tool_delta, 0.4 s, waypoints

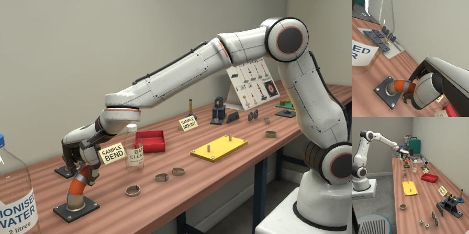R -288 427 837, -12 98 18, -84 -19 51, 24, tips 21 36 176, 21 99 178, 9 64 89, -14 61 79, -31 60 72. Base. Camera 525, -1 29 96, 100 4 0

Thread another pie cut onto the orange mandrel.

R519501513505468493485t500510498i501489498m500500500r500500500l501500501 B500500500
